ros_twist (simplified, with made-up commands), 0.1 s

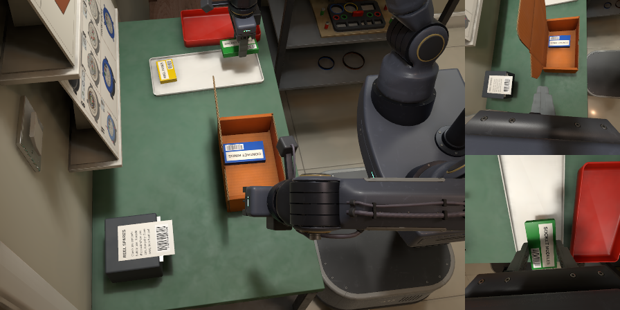R 466 -322 82, 0 -1 -100, 9 -100 1, 49. L 507 203 245, 21 -44 -87, -97 1 -24, 0. Base. Camera 620 555 1035, -8 -49 -87, -99 12 3

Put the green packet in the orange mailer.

right_twist: {linear: {x: -0.003, y: 0.221, z: 0.070}, angular: {x: 0.00, y: 0.01, z: -0.13}}
right_gripper: {position: 0.040}
left_twist: {linear: {x: 0.002, y: -0.006, z: 0.000}, angular: {x: 0.00, y: 0.00, z: 0.00}}
left_gripper: {position: 0.000}
cmd_vel: {linear: {x: 0.000, y: 0.000}, angular: {z: 0.00}}
